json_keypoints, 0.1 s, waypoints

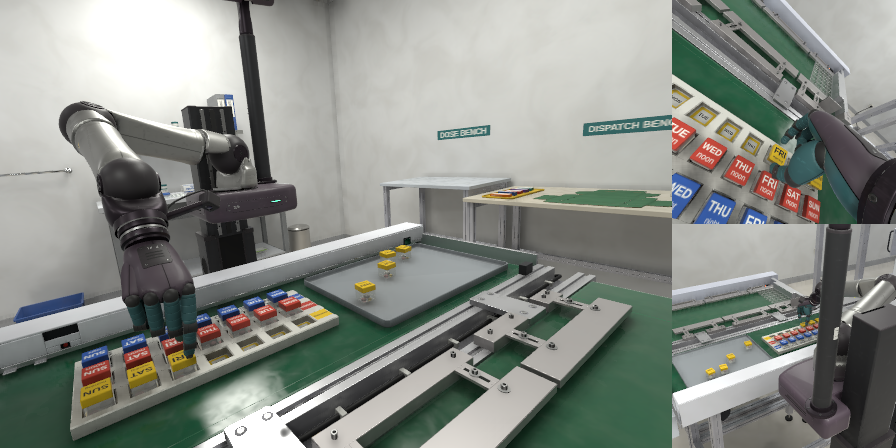R 607 -283 58, 0 0 -100, 100 1 0, 22, tips 16 21 125, 15 71 125, 7 45 64, -10 42 57, -22 41 51. Base. Camera 1067 -345 286, -80 56 -21, 59 81 -8
{"arm": {"points": [607.0, -283.5, 177.9, 585.9, -283.5, 57.9, 627.5, -282.9, 57.8], "thumb": [15.6, 21.0, 124.5], "index": [14.9, 70.7, 125.3], "middle": [6.6, 44.6, 63.7], "ring": [-10.3, 42.5, 56.6], "little": [-22.0, 41.2, 51.5]}, "base": [0.0, 0.0, 0.000]}

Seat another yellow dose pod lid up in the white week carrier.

{"arm": {"points": [603.0, -259.8, 189.9, 582.0, -259.9, 69.9, 623.3, -259.2, 69.8], "thumb": [15.7, 21.6, 124.3], "middle": [6.6, 44.0, 69.9], "ring": [-10.3, 39.9, 59.1], "little": [-21.2, 40.6, 51.9]}, "base": [-0.6, 0.0, 0.000]}
